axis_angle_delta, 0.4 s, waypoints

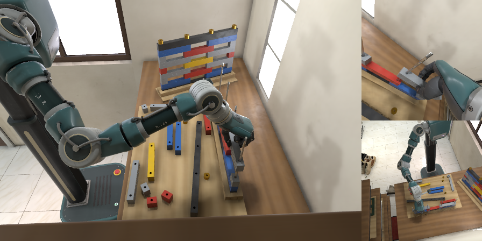R 652 -359 186, 0 -2 -100, 99 -13 0, 17, tips 15 31 124, 23 63 125, 6 63 125, -10 42 56, -22 41 51. Base. Camera 417 -797 743, 11 71 -70, 99 -17 -2

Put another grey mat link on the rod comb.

position: 0.0 0.0 -5.3; rotation: -0.30 -0.95 0.03 0.1; gripper: 0.2; thumb: 0.0 1.4 -0.5; index: 0.0 -0.8 -0.2; middle: -0.1 -0.8 -0.3; ring: 0.0 0.0 0.0; little: 0.0 0.0 0.0
base: 0.0 0.0 0.0
